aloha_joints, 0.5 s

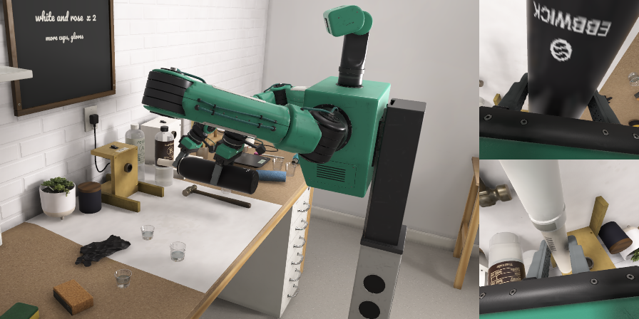R joints 81 36 -97 93 62 -51 65, 708 -125 164, 46 24 -85, -9 97 23, 25. L joints 111 38 -115 142 74 -74 104, 396 138 263, 27 0 -96, 2 100 1, 76. Torso joints 764. Base. Camera -154 1353 796, 35 -88 -33, -92 -39 7
[1.930, 0.670, -2.007, 2.484, 1.299, -1.289, 1.816, 0.69, 1.406, 0.633, -1.698, 1.620, 1.080, -0.895, 1.129, 0.23, 0.764, 0.000, 0.000, 0.000]

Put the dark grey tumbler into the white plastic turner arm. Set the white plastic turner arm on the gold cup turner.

[1.931, 0.665, -2.000, 2.486, 1.308, -1.290, 1.820, 0.60, 1.401, 0.627, -1.684, 1.608, 1.033, -0.934, 1.244, 0.00, 0.764, 0.000, 0.000, 0.000]
